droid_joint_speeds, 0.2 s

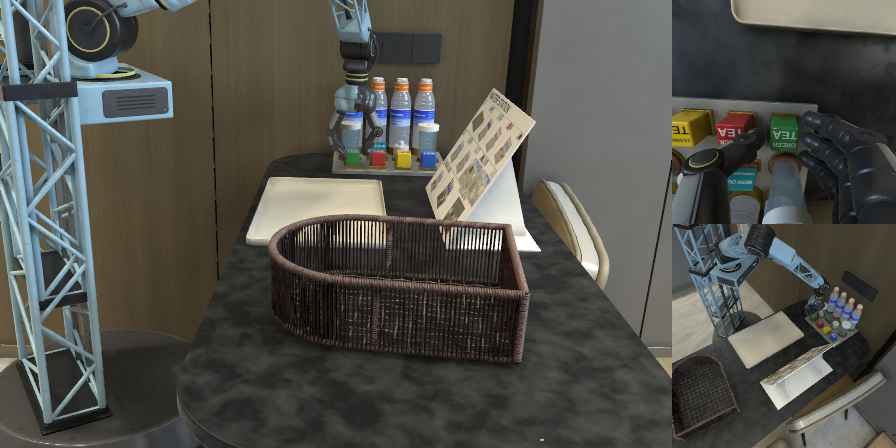R joints 35 57 47 103 -56 46 -107, 720 -9 69, -1 2 -100, -84 54 2, 47, tips 0 -36 176, 30 32 178, 0 34 178, -30 32 178. Torso joints 509. Base. Camera -353 -1631 523, 50 80 -33, 85 -53 2

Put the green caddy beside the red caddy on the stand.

[0.31, -0.16, 0.28, 0.02, 0.19, 0.10, -0.27, 0.58, 0.000, -0.032, -0.002, 0.000, 0.037, -0.001, 0.000, 0.035, 0.000, 0.000, 0.037, -0.001, -0.002, 0.000, 0.000, 0.00]
